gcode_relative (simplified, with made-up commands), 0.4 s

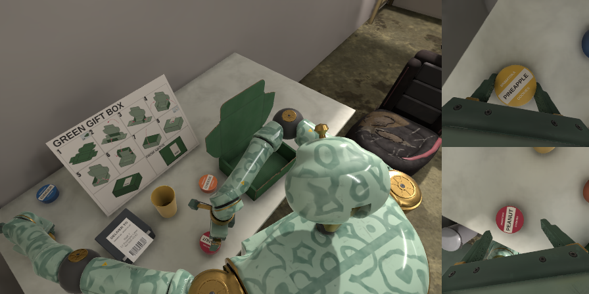R 275 140 985, 7 17 -98, 86 -52 -3, 100. L 548 669 918, 25 21 -94, 65 -76 0, 72. Base. Camera -21 263 1835, 55 -29 -79, -48 -88 -1

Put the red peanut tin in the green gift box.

T1 G91 G1 X-7.9 Y10.7 Z-4.1 A-0.9 B-0.3 C2.6 S100.1
T2 G91 G1 X0.0 Y0.0 Z0.0 A0.0 B0.0 C0.0 S62.4
